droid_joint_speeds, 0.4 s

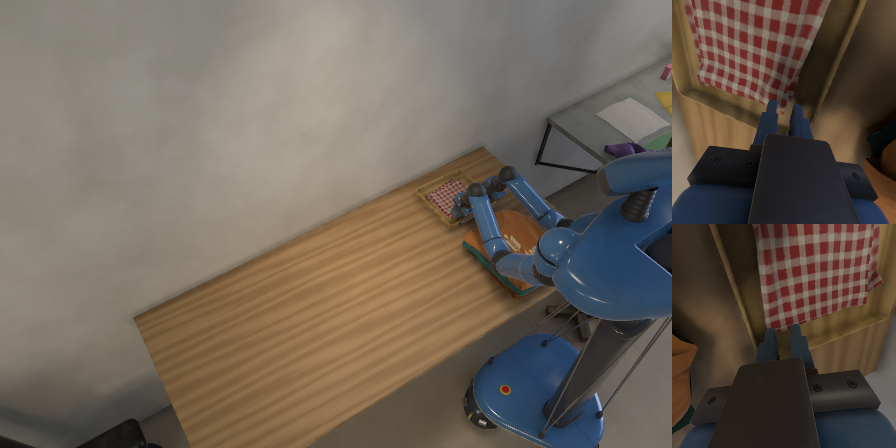R joints -9 29 83 0 -90 -82, 672 -127 851, 36 5 -93, 93 1 37, 20. L joints -20 33 75 -7 -88 -71, 673 30 849, 37 -1 -93, -93 -1 -37, 20. Torso joints 609. Base. Camera -453 1295 2741, 55 -32 -77, -54 -84 -3

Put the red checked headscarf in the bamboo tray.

[-0.01, 0.03, 0.17, 0.00, -0.30, 0.01, 0.76, -0.01, 0.02, 0.18, 0.02, -0.29, -0.02, 0.76, 0.000, 0.000, 0.000, 0.000]
